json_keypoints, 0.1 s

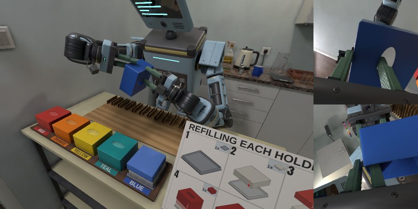R 497 7 1185, -62 74 -26, 0 -33 -94, 15. L 469 54 1141, 0 -94 35, -1 -35 -94, 47. Base. Camera 988 368 1339, -78 -39 -49, -47 88 5
{"right": {"points": [572.3, -81.8, 1216.2, 497.5, 12.7, 1202.0, 497.4, 0.9, 1168.6]}, "left": {"points": [469.2, 166.9, 1099.8, 469.2, 42.8, 1110.2, 469.7, 66.0, 1172.8]}, "base": [0.0, 0.0, 0.000]}

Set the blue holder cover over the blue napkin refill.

{"right": {"points": [583.5, -95.0, 1220.2, 508.7, -0.5, 1206.0, 508.6, -12.3, 1172.6]}, "left": {"points": [469.2, 166.9, 1100.3, 469.2, 43.8, 1113.4, 469.6, 64.9, 1170.5]}, "base": [0.0, -0.2, 0.000]}
